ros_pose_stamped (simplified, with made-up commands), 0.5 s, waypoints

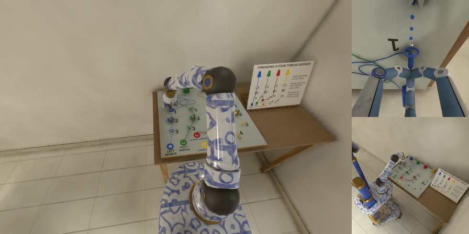R 644 116 813, 34 4 -94, 41 90 18, 0, tips 0 -7 133, 6 4 133, -6 4 134. Base. Head -6 51. Camera 15 142 1456, 62 -7 -78, -11 -99 0
pose: {position: {x: 0.6435, y: 0.1157, z: 0.8128}, orientation: {x: 0.222, y: 0.959, z: 0.057, w: 0.166}}
gripper: {position: 0.0000}
thumb: {thumb_x: 0.0000, thumb_y: -0.0073, thumb_z: 0.1331}
index: {index_x: 0.0064, index_y: 0.0043, index_z: 0.1332}
middle: {middle_x: -0.0063, middle_y: 0.0038, middle_z: 0.1337}
base: {forward: 0.0000, left: 0.0000, turn_left: 0.000}
head: {pan: -0.113, tilt: 0.897}

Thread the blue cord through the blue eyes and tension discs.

pose: {position: {x: 0.6294, y: 0.1153, z: 0.8088}, orientation: {x: 0.222, y: 0.961, z: 0.052, w: 0.159}}
thumb: {thumb_x: 0.0000, thumb_y: -0.0038, thumb_z: 0.1308}
index: {index_x: 0.0020, index_y: 0.0014, index_z: 0.1298}
middle: {middle_x: -0.0016, middle_y: 0.0008, middle_z: 0.1301}
base: {forward: -0.0001, left: 0.0001, turn_left: 0.000}
head: {pan: -0.111, tilt: 0.897}
